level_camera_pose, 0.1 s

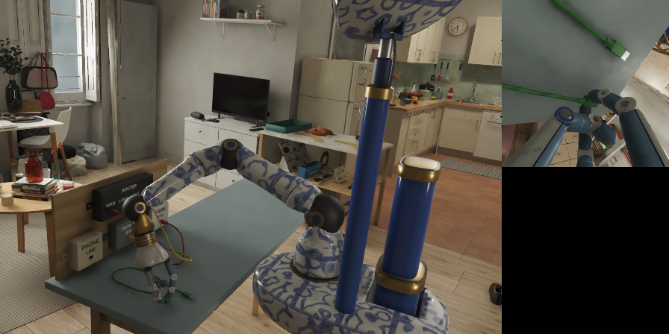R -191 676 1017, 35 90 -25, 74 -43 -52, 22, tips 0 28 103, 11 6 147, -13 8 147. Base. Camera 710, 2 27 96, 100 -8 0
R452669504535590475574457448022t500500500i500500500m500500500 B500500500

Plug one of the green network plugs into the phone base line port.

R452661504535590475574457448007t500500499i482496491m516500493
